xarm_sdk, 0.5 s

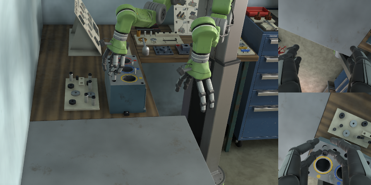R 511 33 206, 25 0 -97, 0 -100 0, 26, tips 18 -21 146, 18 21 146, -18 15 147, -18 -14 147. L 417 480 291, 0 0 -100, 0 -100 0, 126, tips 18 74 147, 18 -74 147, -18 -74 147, -18 74 147. Base. Camera 1255 1392 1017, -47 -72 -51, -85 52 6
right.set_servo_cartesian([511.4, 32.5, 205.8, 179.9, -14.5, -0.1])
right.set_gripper_position(175)
right.move_thumb(18.3, -20.5, 146.5)
right.move_index(18.4, 21.4, 146.5)
right.move_middle(-18.4, 15.3, 147.2)
right.move_ring(-18.4, -14.2, 147.3)
left.set_servo_cartesian([417.5, 480.0, 291.3, 180.0, 0.1, 0.0])
left.set_gripper_position(850)
left.move_thumb(18.4, 74.0, 146.6)
left.move_index(18.4, -74.1, 146.5)
left.move_middle(-18.4, -74.1, 146.5)
left.move_ring(-18.4, 74.1, 146.5)
base.move(0.0, 0.0, 0.0)

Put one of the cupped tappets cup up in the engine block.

right.set_servo_cartesian([511.4, 33.6, 199.9, 180.0, -14.4, -0.1])
right.set_gripper_position(174)
right.move_thumb(18.3, -20.4, 146.5)
right.move_index(18.4, 21.5, 146.4)
right.move_middle(-18.4, 6.0, 144.1)
right.move_ring(-18.4, -5.9, 144.7)
left.set_servo_cartesian([417.2, 480.4, 291.3, 179.9, 0.1, 0.0])
base.move(0.1, 0.0, 0.0)
